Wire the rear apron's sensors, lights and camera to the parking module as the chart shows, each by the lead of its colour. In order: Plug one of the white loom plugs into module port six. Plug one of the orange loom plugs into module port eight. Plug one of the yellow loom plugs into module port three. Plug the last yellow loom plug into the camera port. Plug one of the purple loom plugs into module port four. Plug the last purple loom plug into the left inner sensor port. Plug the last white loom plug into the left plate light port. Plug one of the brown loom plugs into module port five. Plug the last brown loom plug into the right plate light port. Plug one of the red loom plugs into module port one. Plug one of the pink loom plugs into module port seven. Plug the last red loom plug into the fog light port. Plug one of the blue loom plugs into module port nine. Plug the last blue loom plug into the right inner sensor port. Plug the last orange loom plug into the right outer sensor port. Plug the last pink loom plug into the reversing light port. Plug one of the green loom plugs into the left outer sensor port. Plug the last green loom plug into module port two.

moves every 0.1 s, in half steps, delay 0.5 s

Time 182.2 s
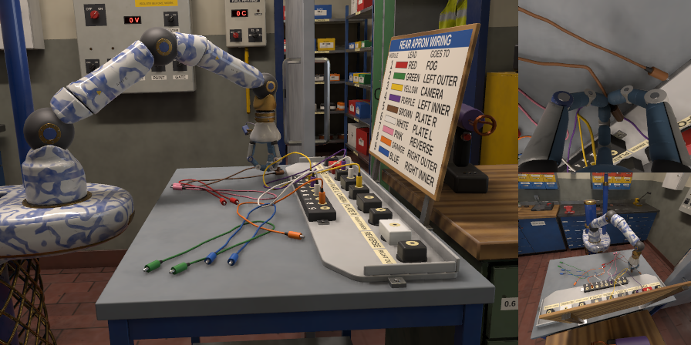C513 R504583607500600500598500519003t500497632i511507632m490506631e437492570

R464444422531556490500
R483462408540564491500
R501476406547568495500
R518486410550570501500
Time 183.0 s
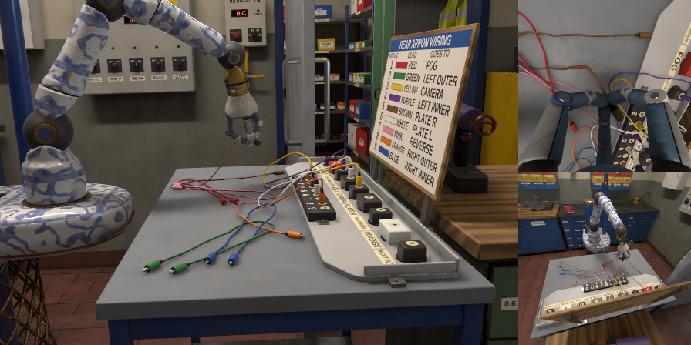C513 R492558586518594529593494463003t500497632i511507632m490506631e410464547

R559492434566552521500
R568490435566548523500
R574488437566542523500
R581490441557532522500
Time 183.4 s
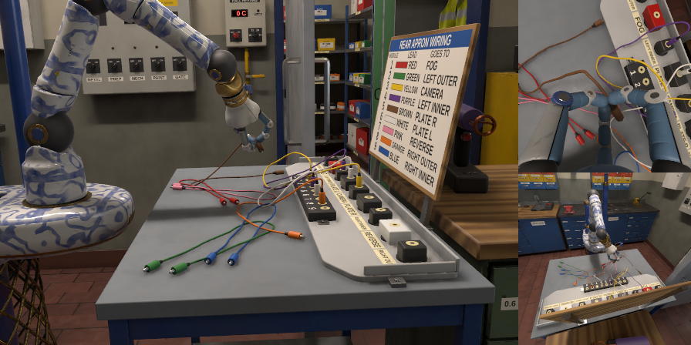C513 R500556569533577554564523427003t500497632i511507632m490506631e410464536

R587492448546522517500
R593504459531514511500
R597518472517508507500
R574538497
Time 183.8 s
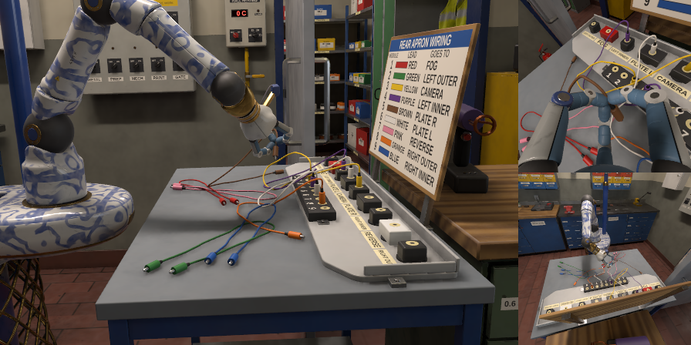C513 R514553555545553572529568432003t500497632i511507632m490506631e421472523

R545552519501502498500
R521548529
R509538526
R500520514
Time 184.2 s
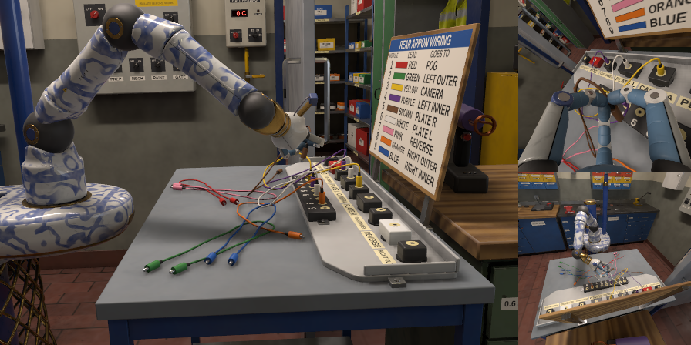C513 R534553546549539578514585449003t500497632i511507632m490506631e436488515

hold
hold
R501500503
hold
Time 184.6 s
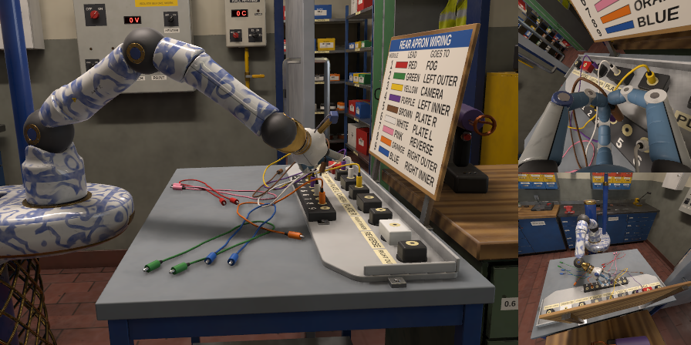C513 R541563550549538578514585450003t500497632i511507632m490506631e442497515

hold
hold
hold
R501500503
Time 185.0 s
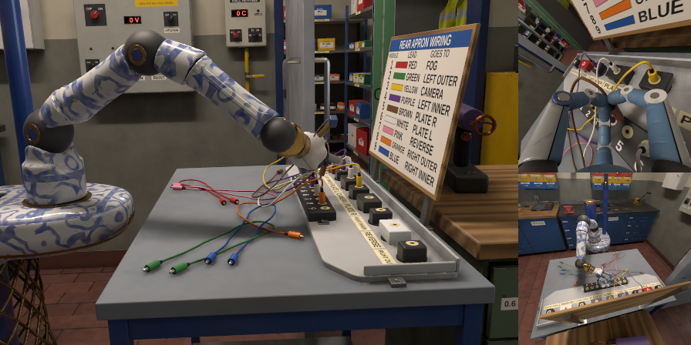C513 R541564550550538578514585449003t500497632i511507632m490506631e442497515

hold
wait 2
R491508489
R482516480
R487520487
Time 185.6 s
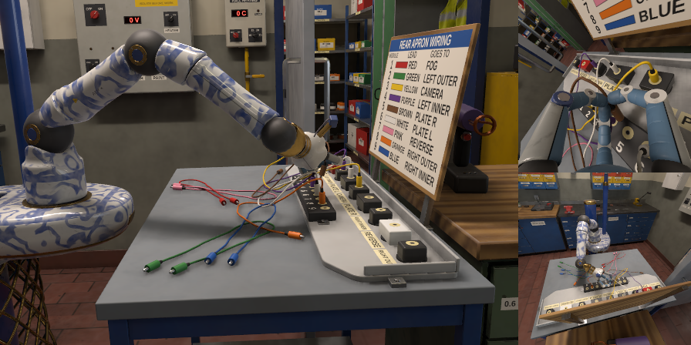C513 R541564551549538578514585449003t500497632i511507632m490506631e442497515

R494520501
R496522509
R496522509499500502500
R495516504491500506500
R493506500482500512500
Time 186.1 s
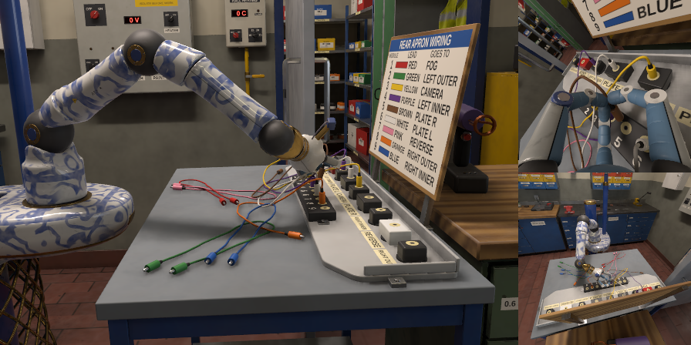C513 R538566548550538578514585449003t500497632i511507632m490505631e442497514

R490500493473500518500
R491498489465500522500t500502499i497498498
R490498486461500525500
R489498485461498525500
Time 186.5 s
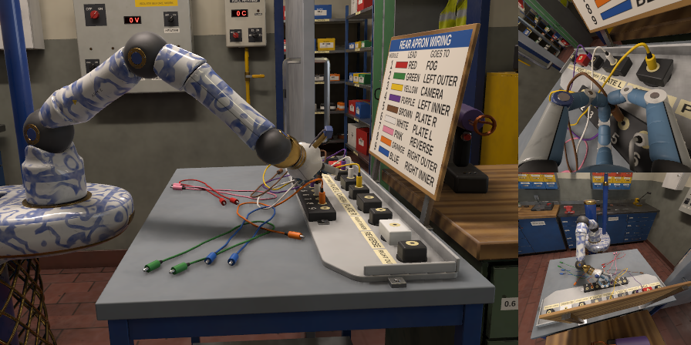C513 R538571549549539578513585448002t500497632i512507632m491505630e442498514

R490500486464500521500
R492502490469500520500
R495502494481500514500i496498498
Rt500503499
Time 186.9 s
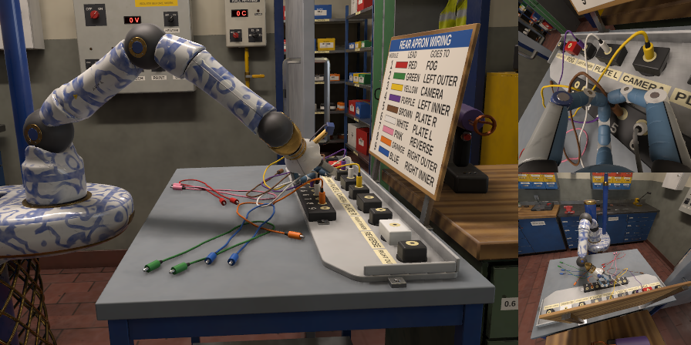C513 R536571548542561567503573432003t500496632i512507633m490505631e441491524

hold
hold
R499508502t500504498i495497497m503499499
R499514502t500506496i491494494m506496496
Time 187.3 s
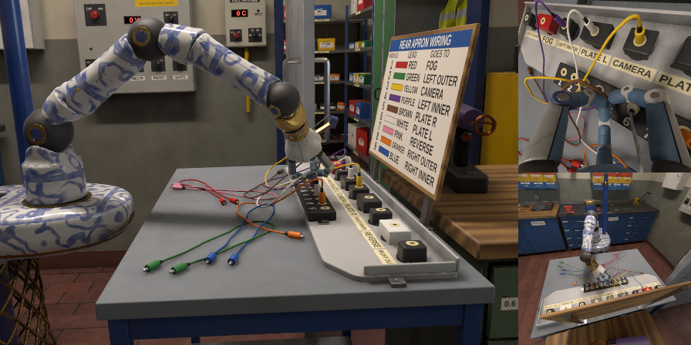C513 R533571544531581550493554416003t500496632i512507632m490505631e441489532

R498520503t500509493i487492490m510494492
R498524506m510494492
R499526509
R504530512
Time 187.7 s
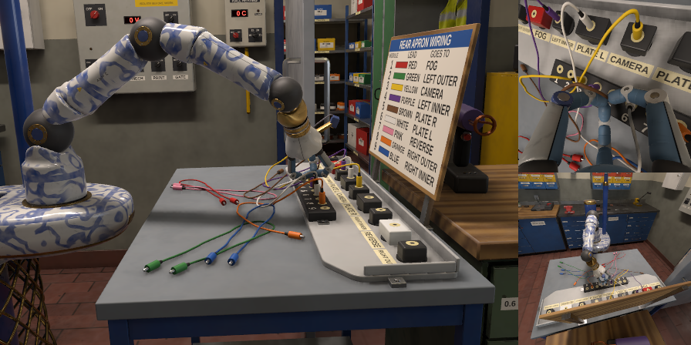C513 R533571544531582548493553415003t500497632i512507632m490506631e441489532

R509530508
R509530504m509496494
R502524494
R500524493
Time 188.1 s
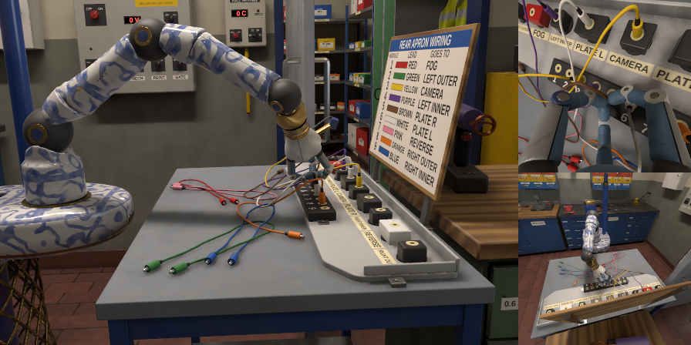C513 R533573544531582548493553415001t500496630i511507631m491504630e441489532

R496524495
R494524498
R497524501
R501524503
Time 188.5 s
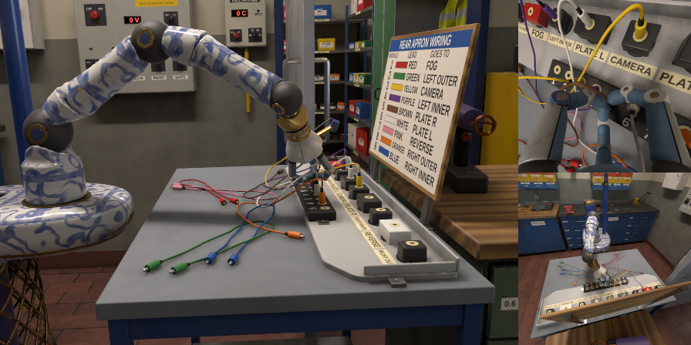C513 R534574545531582548493553415002t500496630i511506631m491503629e442491533

R502524501
R501524498
R501524498
hold
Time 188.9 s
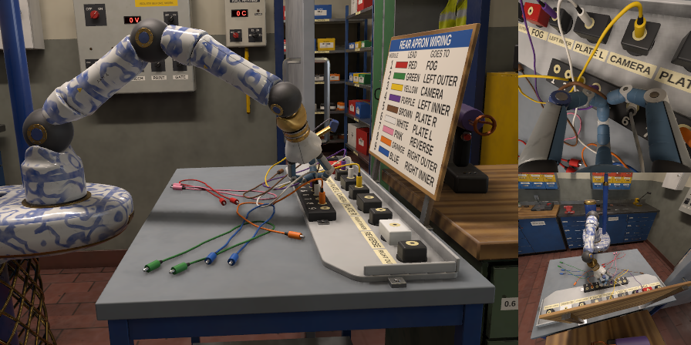C513 R533574545531582548493553415002t500495630i511505631m491503629e442490533

hold
R501510498t500509497i490495494m507498496
R501498498t500508498i492496496m505499498
R501494498t500506498i493497496m504500498
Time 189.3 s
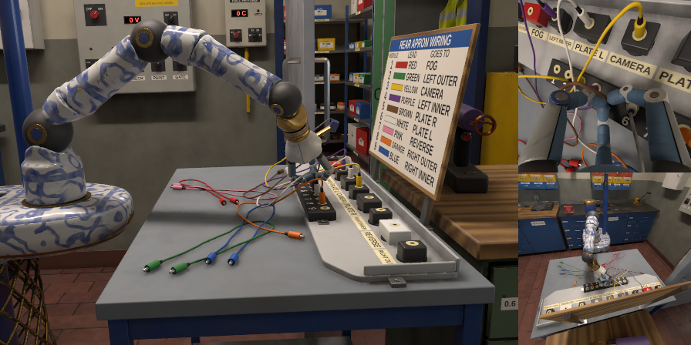C513 R533574545531582548493553415002t500495630i511505631m491503629e442490533

R500496500t500505498i494497496m503499498
Rt500499499i497498497m500500499
Rt500490501i502501499m495503501
Rt500484502i506503501m492504502
Rt500485501i506504501m493504502
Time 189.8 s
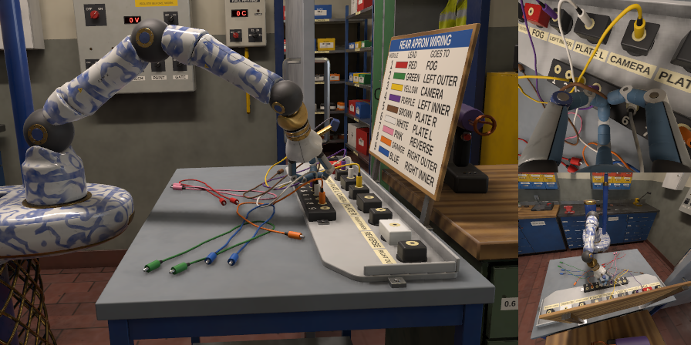C513 R533573545530582548493553415001t500497632i511506632m492505630e442490533

Rt500491500
Rt500497499
hold
hold
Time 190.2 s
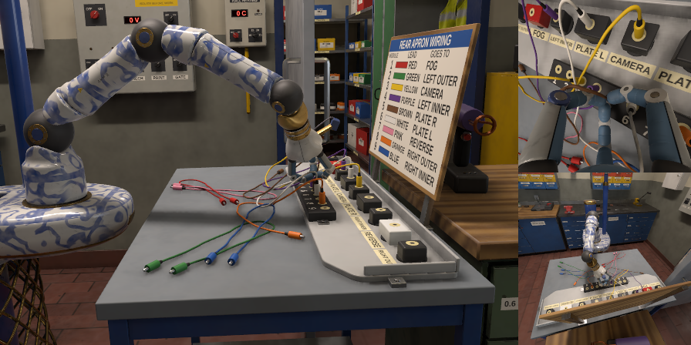C513 R533573545530582549493553415012t500488633i513507632m487507631e442490533

Rt500500501
R497496498
R484480482
R466464465
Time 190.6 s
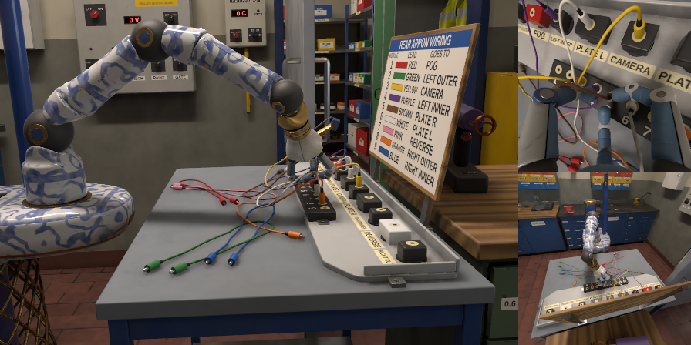C513 R533573545530582549493553416024t500480632i518510633m483510633e442490532

R443458449
R425464439
R422474440e451454486
R432484447e459466489
R458492469e476482493
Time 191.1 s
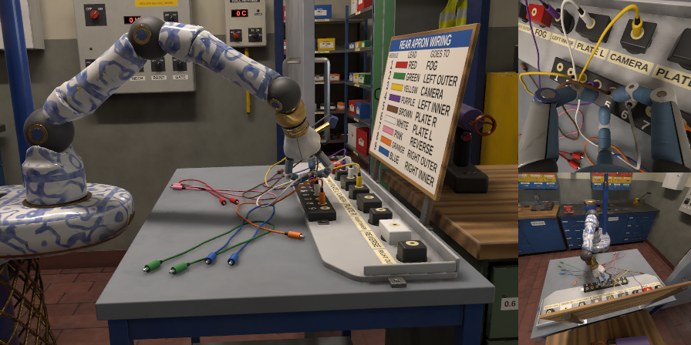C513 R530569541531582549493553416024t500479633i518510633m483510633e438486531

R485498487
hold
hold
hold
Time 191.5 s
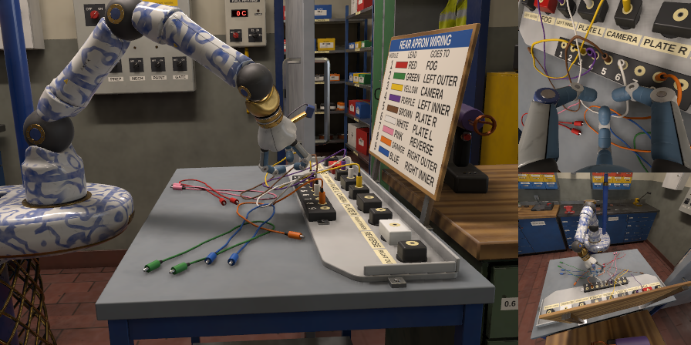C513 R514563529531582549493553416024t500479633i518510633m483510633e428476528

hold
hold
R501500498
hold
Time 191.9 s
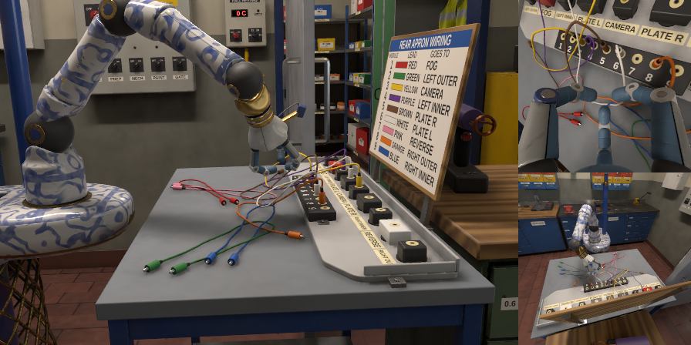C513 R512563527530582549493553416024t500479633i518510633m483510633e427475527

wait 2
R523490516t500501499i499500499m501500499
R549482531t500503498i496498498m504498498
R565486539t500502500i498499500m502499500
R565490539t500501500i499500500m501499500
R555498533t500502499i498499499m502499499
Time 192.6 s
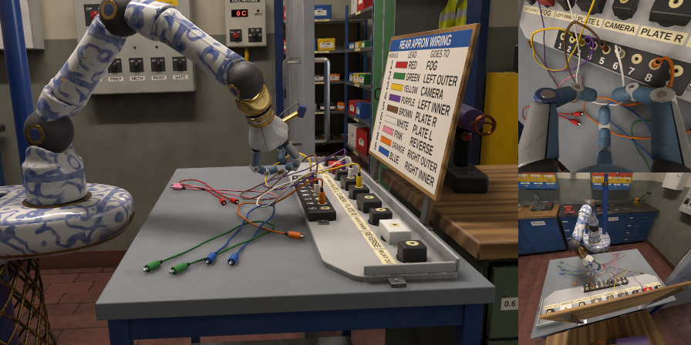C513 R513563527530582549493553416024t500479633i518510633m483510633e427476527

R542502527t500499500i500500501m500500501
R523502513t500502500i497498499m503499499
Rt500501501i500500501m499500501
Rt500502500i498499499m502499499
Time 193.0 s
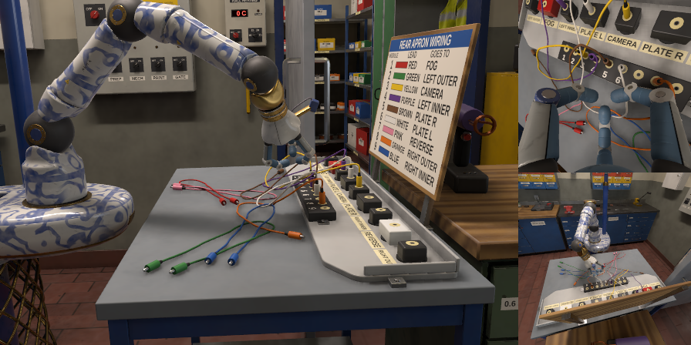C513 R523560533530582549493553415019t500482632i515509632m485509632e434481530

R500500500t500500501i501501501m498501501
R502502501
R505512506
R509522511
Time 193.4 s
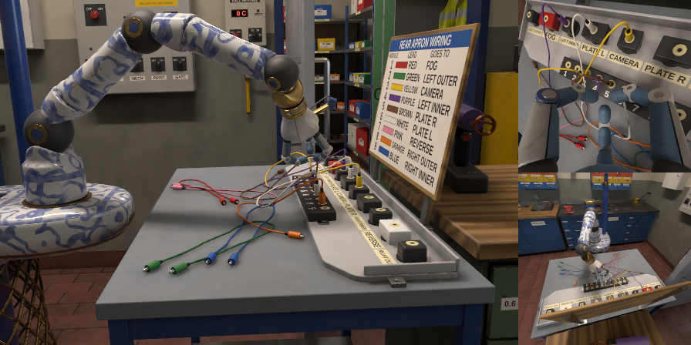C513 R531560538530582549492553415016t500483632i514508632m487508632e437485531

R508522513
R507518512
R507520512
R510526514
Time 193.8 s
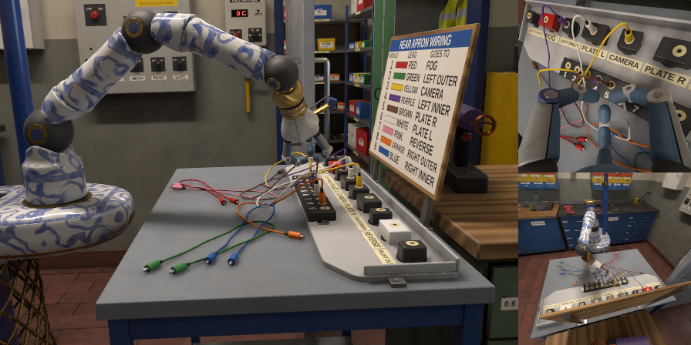C513 R531561538530582549493553416017t500483633i514509632m485508632e438486531

R510528517
R510526514
R504520508
R501514503t500503499i498498500m502499500
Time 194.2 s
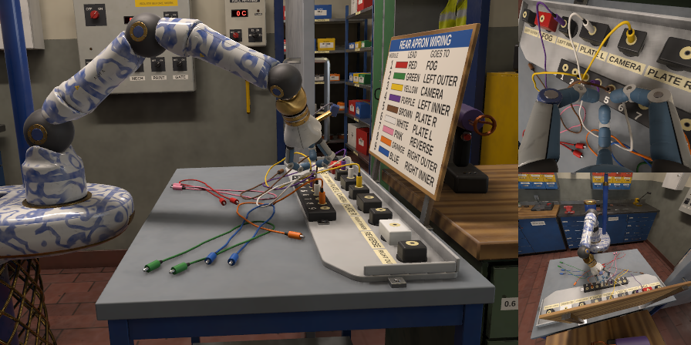C513 R533565541530582549493553416018t500483633i515509633m485509632e440488532

Rt500506499i496497500m504498500
Ri496497500
Rt500500499i496498500m500499500
Rt500499499i495498500m499500500
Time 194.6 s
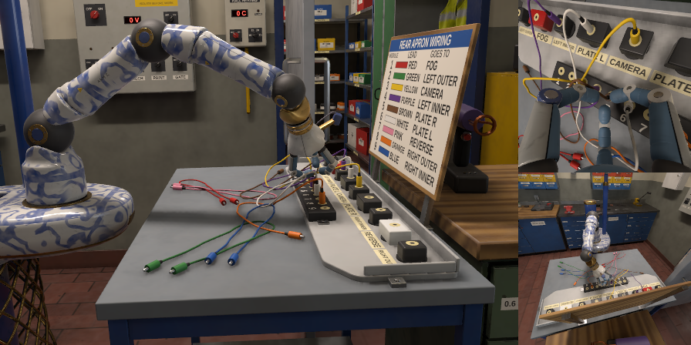C513 R535571544530582549493553416018t500483633i515509633m485509632e442491533

Ri495498500
Ri495497500
Ri496497500
Ri495497500
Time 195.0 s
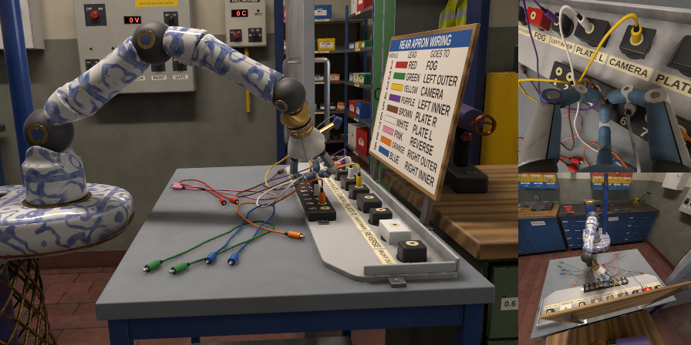C513 R535572544530582549493553416013t500485634i511506633m487508633e442491533

Ri495497500
Rt500502499i498499498m503499499
Rt500505498i497498496m505497497
R500502500t500504499i498499497
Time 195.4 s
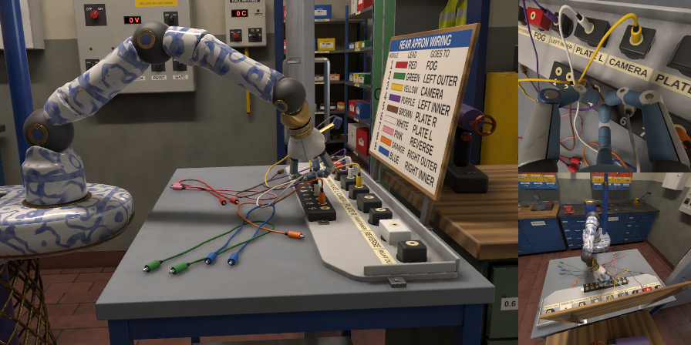C513 R535572544530582549493553416010t500483633i506504633m486508633e442491533

Rt500503499m504498498
hold
hold
R498506499t500504497i496497496m506497497
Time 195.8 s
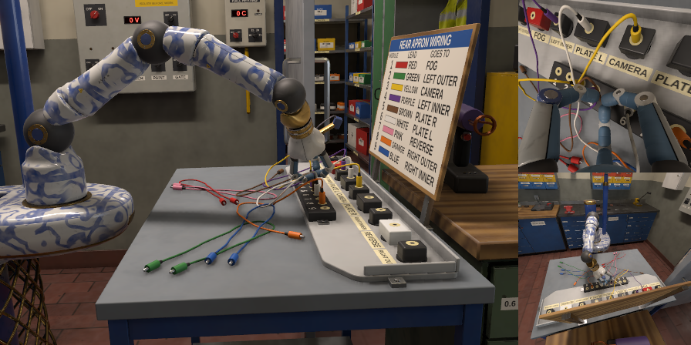C513 R535572544530582549493553416008t500483633i503502633m486508633e442491533

R495514497
R494518498t500504498i496498497
R496520502
R498522506500500500500
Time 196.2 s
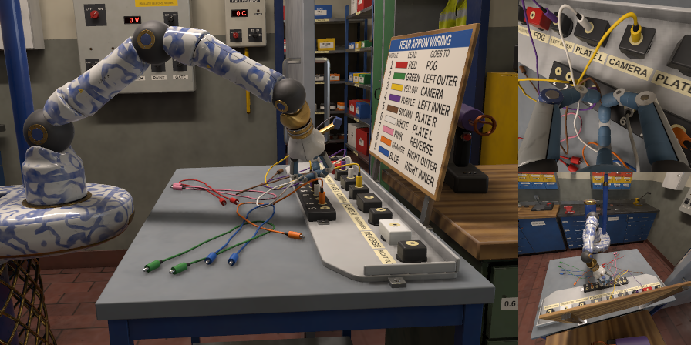C513 R535572544530582549493553416007t500485633i503502633m487508633e442491533

R502526508
R505526506m503500500
R508528503
R503526499
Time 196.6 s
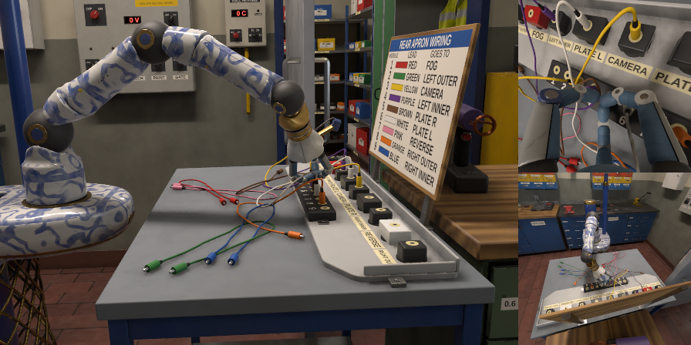C513 R534573544531582549493553416006t500483633i503498630m489505630e442491532

R497526498
R494526501
R493524503
R495524507
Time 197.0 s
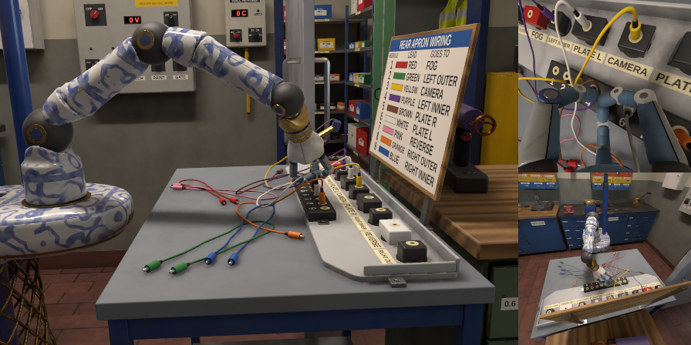C513 R535574544531581549493553416007t500483633i503497629m488504629e443492532

R499524509
R500524507
hold
R499524504
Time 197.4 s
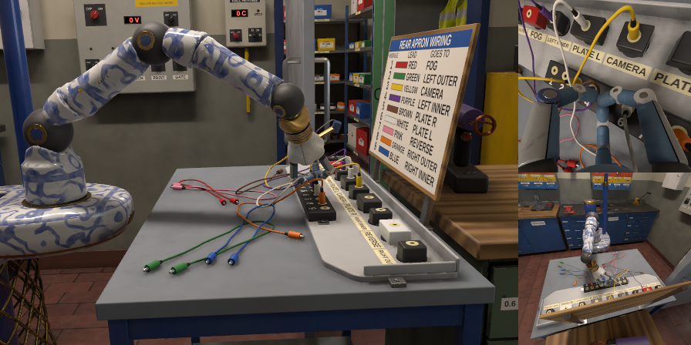C513 R534574543532581549493553416008t500482634i504495628m489503629e443491532

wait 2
R497512508
R494504508
R494508508
R494516508
R498520511
R501524513
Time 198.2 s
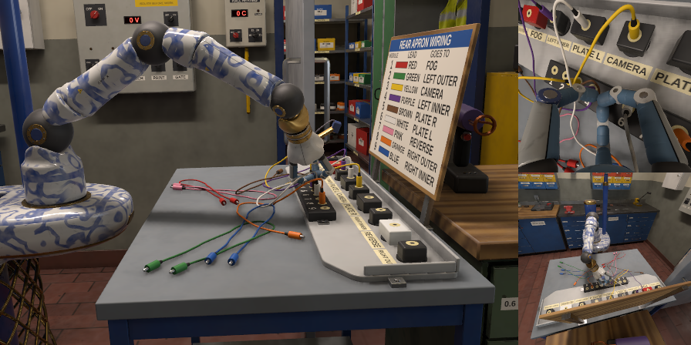C513 R534574544531581549493553416007t500482634i504495628m489503629e442491532

R505524511
R505526506
R503526502
R498526499
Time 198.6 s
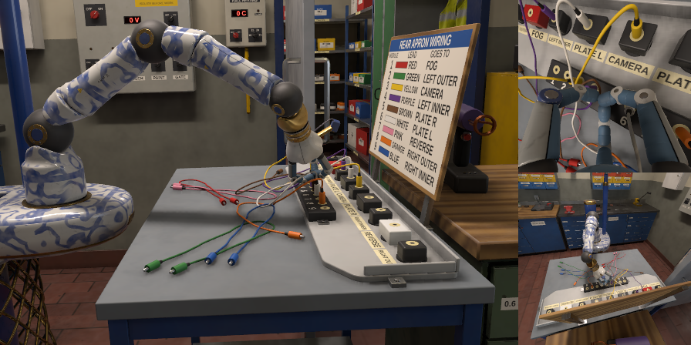C513 R534574544532581549493553416006t500483634i504496629m490505630e442490532

R496524502
R493524507
R496524509
R502524508
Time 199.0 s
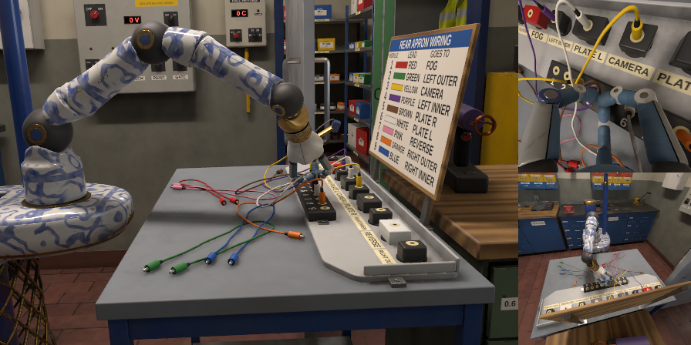C513 R534574544531581549493553416007t500482633i504496628m490504629e443491532

hold
hold
hold
R500510507
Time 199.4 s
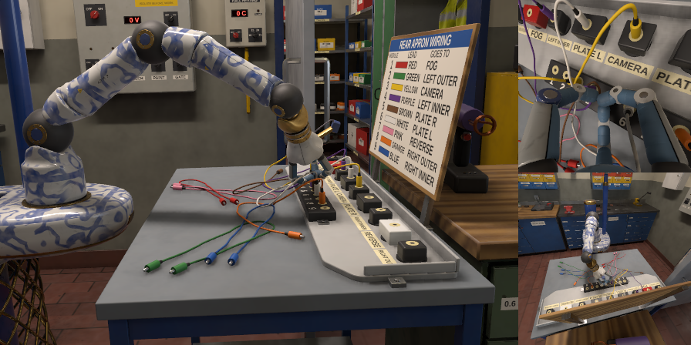C513 R534574544532581549493553416007t500482634i504495628m490504629e442491532

R500498507
R500496507
R499496504i496501501
Rt500502498i500503501m500499500
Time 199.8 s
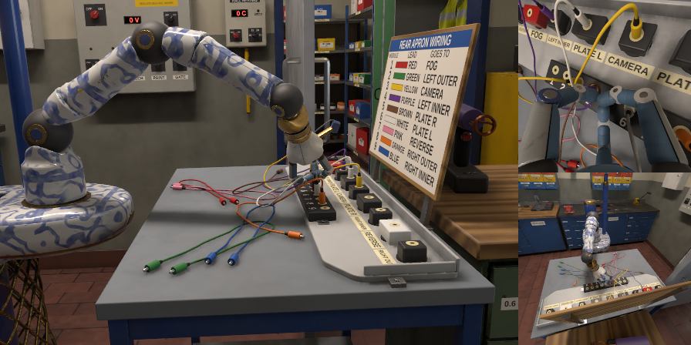C513 R534574544532581549493553416007t500482634i504495628m490504629e442491532

R499502504t500498499i508508502m496501501
Rt500495499i513511502m494503501
Rt500495500i513511502m494503501
Ri510507501
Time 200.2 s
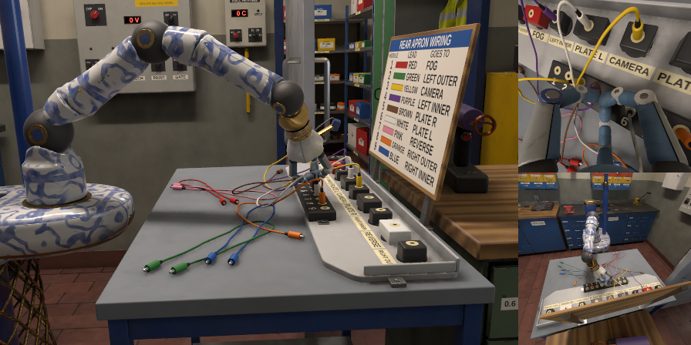C513 R534573545531582549493553416005t500485633i503498630m490507631e442490533

Ri504502500
Ri501500500
hold
hold
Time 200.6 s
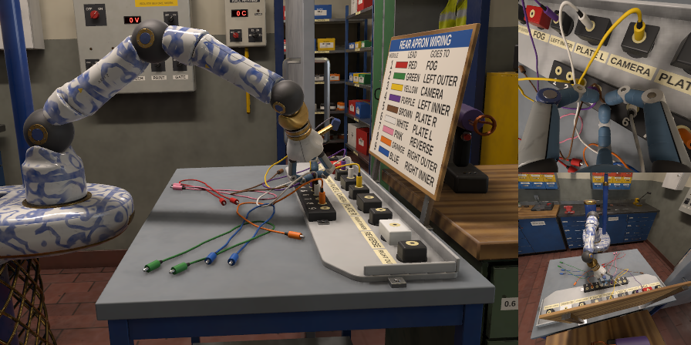C513 R534573545531582549493553416019t500481632i514508632m485509632e442490533

R497496498t500499501
R484480484
R466464465
R442460446
R426466438t500501499
R424474438
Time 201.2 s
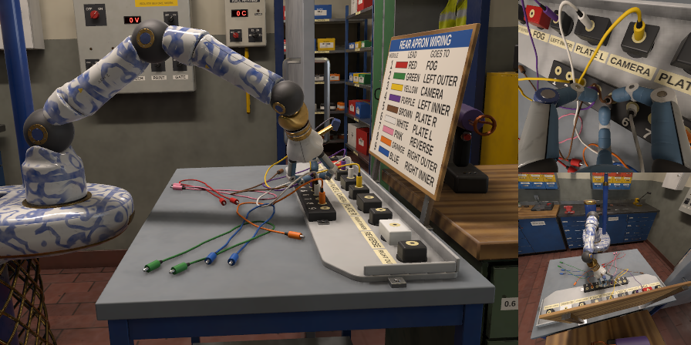C513 R534573545531582549493553416024t500480632i518510632m483510632e442490533

R431484445t500501500
R458492469
hold
hold
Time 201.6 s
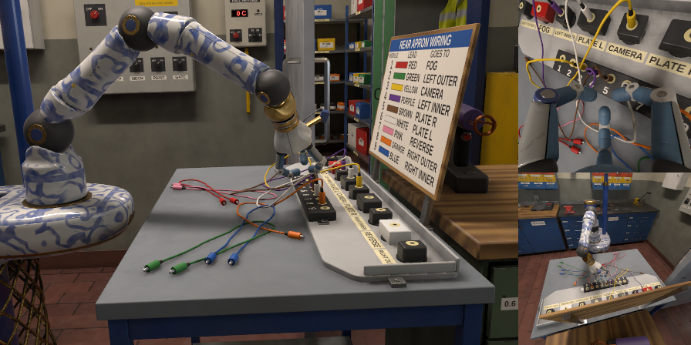C513 R523565535531581549493553416024t500479633i518510632m483510632e433481529

hold
R491484492
R486470485
R485460487
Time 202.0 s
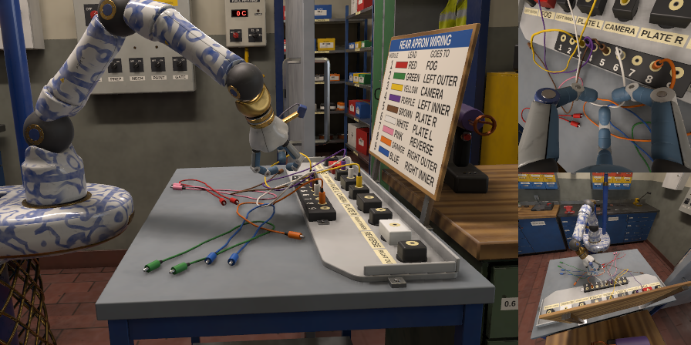C513 R513563527531582549493553416024t500480633i518510632m483510632e427476526

R492462494
R497476498
hold
hold
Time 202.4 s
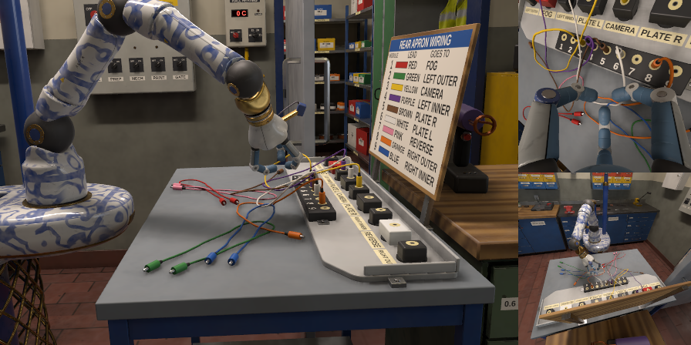C513 R511560526531582549493553416024t500480633i518510632m483510632e425474526

hold
B500504500
B500514500
B500526500
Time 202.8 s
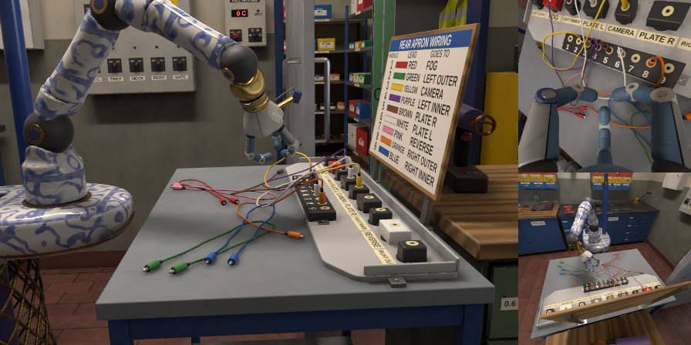C513 R510555525531582549493553416024t500480633i518510632m483510632e423472527

B500534500
B500534500
B500525500
B500512500
hold
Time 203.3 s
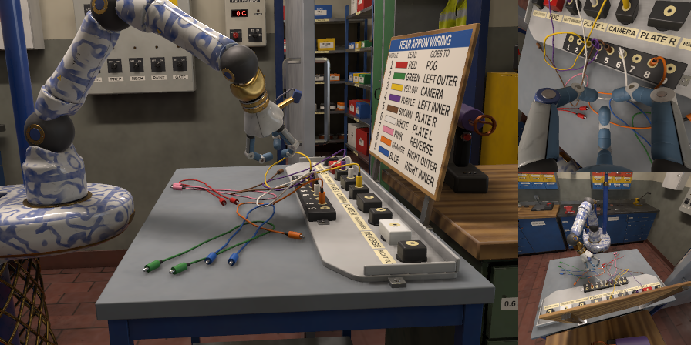C513 R510555528531582549493553416024t500480633i518510632m483510632e423472532

hold
hold
hold
hold
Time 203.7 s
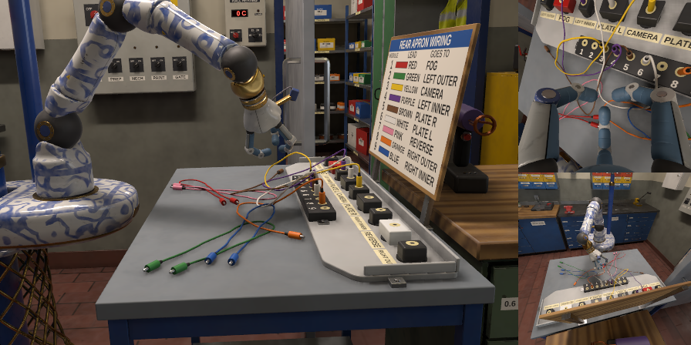C513 R509555542531582549493553415024t500480633i518510632m483510632e422472543

hold
R492476519
R486454539497496498500
R481462557490480490500
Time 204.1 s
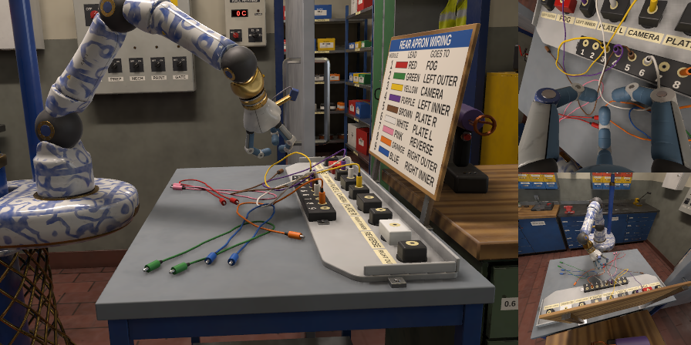C513 R509555541531582549493553416024t500480633i518510632m483510632e422472543

R480482569482464483500
R482496570475448476500
R482500565470434470500
R484502559468426469500
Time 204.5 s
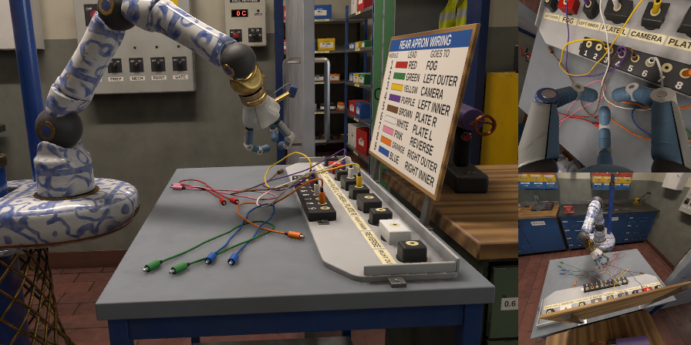C513 R508550545531582548494552415024t500480633i518510632m483510632e419470546

R487504554468422469500
R491504549467422470500
R491506545469422471500
R492506543470420473500
